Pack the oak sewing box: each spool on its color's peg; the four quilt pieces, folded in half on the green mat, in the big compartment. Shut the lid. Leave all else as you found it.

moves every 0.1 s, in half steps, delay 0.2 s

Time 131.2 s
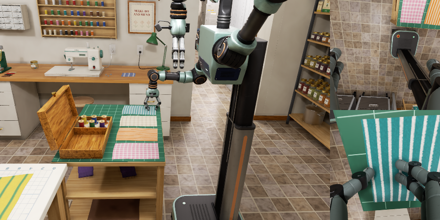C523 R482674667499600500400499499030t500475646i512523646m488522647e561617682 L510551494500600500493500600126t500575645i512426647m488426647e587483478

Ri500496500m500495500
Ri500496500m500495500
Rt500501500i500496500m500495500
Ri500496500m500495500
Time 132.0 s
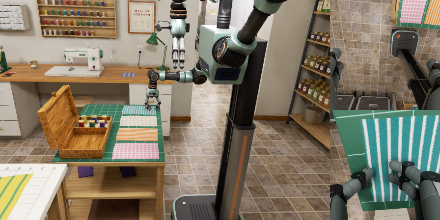C523 R482674667498600500400498499021t500474646i512514646m488511647e561617682 L510551494500600500493500600126t500575645i512426647m488426647e587483478

Ri500495500m500494500
Ri500495500m500494500
Ri500495500
Ri500495500
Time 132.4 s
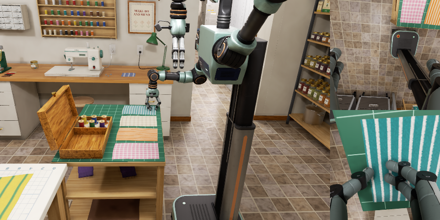C523 R482674667498600500400498499016t500474646i512509647m488505647e561617682 L510551494500600500493500600126t500575645i512426647m488426647e587483478

R502502500i500495500
Rt500505499i500497499m500495498
Rt500514496i500492496m500490495
Rt500522492i500487493m500485492
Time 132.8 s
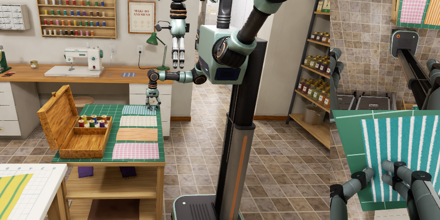C523 R482674667498600500400498499011t500474646i512503647m488501647e561617682 L510551494500600500493500600126t500575645i512426647m488426647e587483478

Rt500520492i500487493m500487492
Rt500497503i500504503m500506503
Rt500498504
Rt500499503m500506503
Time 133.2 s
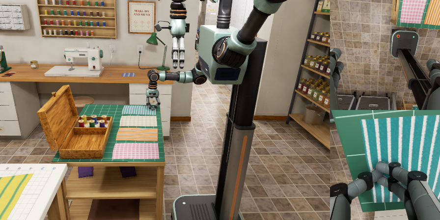C523 R482674667498600500400498499000t500487642i512494643m488493643e561617682 L510551494500600500493500600126t500575645i512426647m488426647e587483478

Rt500502502
Rt500504501
Rt500504500
R498498500t500505500
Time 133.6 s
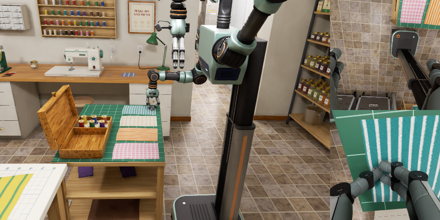C523 R482674667498600500400498499000t500487645i512500646m488499646e561617682 L510551494500600500493500600126t500575645i512426647m488426647e587483478

R496494500500500498500t500506499
R494490500t500506500
R494486500498500498500t500506500
R498488500t500506500
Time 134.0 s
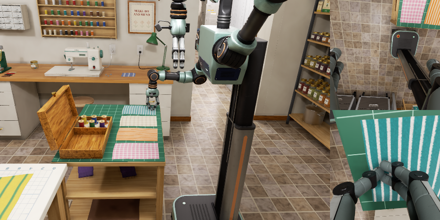C523 R482674667499600500400499499000t500491646i512501647m488501647e560617682 L510551494500600500493500600126t500575645i512426647m488426647e587483478

Rt500502499i500501500m500501500
Rt500502498i500502499m500502499
Ri500501499
hold
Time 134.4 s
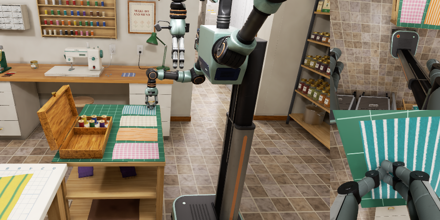C523 R481672667500600500400500499000t500493647i512503647m488503648e559617682 L510551494500600500493500600126t500575645i512426647m488426647e587483478

hold
Rt500496500i500505500m500505500
Rt500485501i500515501m500515501
Rt500480500i500520500m500520500
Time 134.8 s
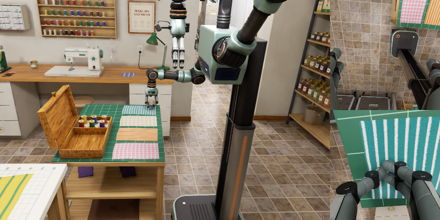C523 R481672667500600500400500499000t500494646i512504647m488504647e559617682 L510551494500600500493500600126t500575645i512426647m488426647e587483478

Rt500482500i500519500m500519500
Rt500489499
hold
hold
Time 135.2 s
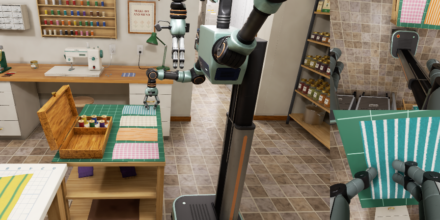C523 R481672667500600500400500499029t500476646i512522647m488522647e559617682 L510551494500600500493500600126t500575645i512426647m488426647e587483478

hold
hold
R502500500
R502506500
R502512500
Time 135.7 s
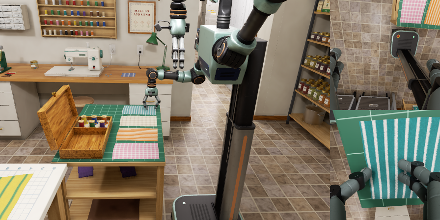C523 R481672667500600500400500499040t500471645i512528647m488528647e559617682 L510551494500600500493500600126t500575645i512426647m488426647e587483478

R502514500
R502512500
R502508500
hold
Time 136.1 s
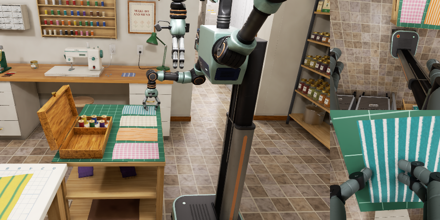C523 R481674667500600500400500499039t500471645i512527646m488527646e559618681 L510551494500600500493500600126t500575645i512426647m488426647e587483478

R504506500
R504504500i500501500
Rm500501500
hold
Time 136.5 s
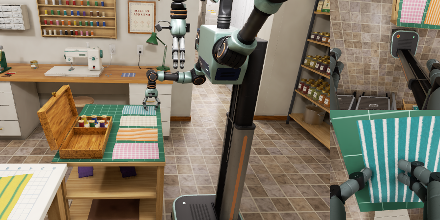C523 R481674667499600500400499499039t500471645i512527646m488527646e559618681 L510551494500600500493500600126t500575645i512426647m488426647e587483478

hold
R502502500t500504500i500496500m500496500
hold
Rt500504500
R504504500t500505500i500496500m500496500
Ri500496500m500495500
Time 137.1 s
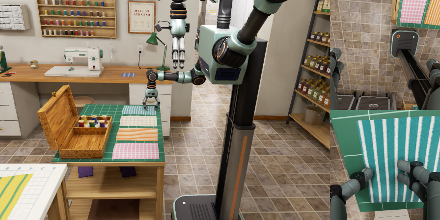C523 R481674667500600500400500499036t500473645i512525646m488527646e559618681 L510551494500600500493500600126t500575645i512426647m488426647e587483478

Rt500501500i500496500
Rt500499500i500496500
R502502500i500496500m500499500
Ri500496500
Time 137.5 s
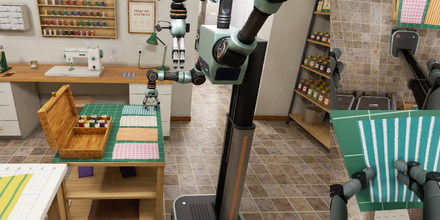C523 R481674667500600500400500499032t500474646i512521646m488526647e559618681 L510551494500600500493500600126t500575645i512426647m488426647e587483478

R504504500i500496500
Ri500496500
Ri500496500
R504502500i500496500
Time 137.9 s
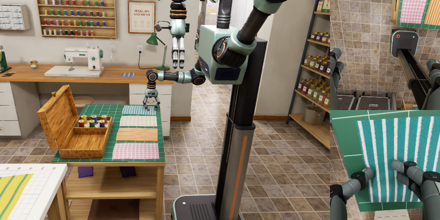C523 R480674667500600500400500499031t500473646i512517646m488526647e559618680 L510551494500600500493500600126t500575645i512426647m488426647e587483478

Ri500496500
R504504500i500496500
Ri500496500
Ri500496500
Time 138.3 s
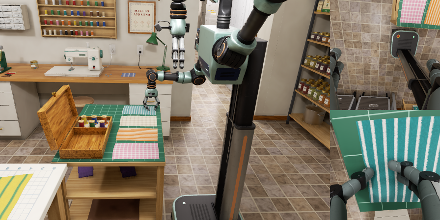C523 R480674667500600500400500499028t500474645i512512646m488526647e559618681 L510551494500600500493500600126t500575645i512426647m488426647e587483478

Ri500496500
Ri500495500
R504502500i500495500
Ri500495500
Rt500505499i500496498m500496499
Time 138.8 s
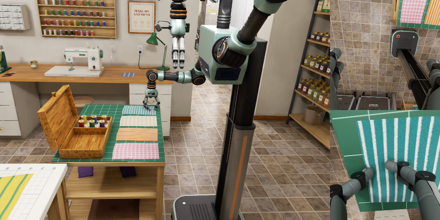C523 R480674667500600500400500499026t500474645i512508647m488526647e559618680 L510551494500600500493500600126t500575645i512426647m488426647e587483478

R506504500t500514496i500491495m500490497
Rt500521492i500485492m500484495
Rt500520492i500486493m500484495
Rt500513495i500490496m500488497
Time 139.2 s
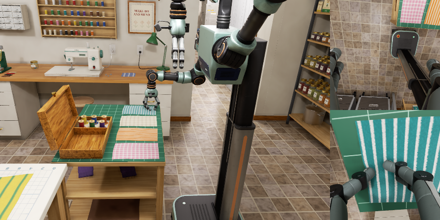C523 R481674667500600499400500499018t500478645i512503645m488523646e559618681 L510551494500600500493500600126t500575645i512426647m488426647e587483478

Ri500491497m500493499
Rt500494505i500503504m500505505
Rt500494505i500507504m500505505
Rt500497504m500503504
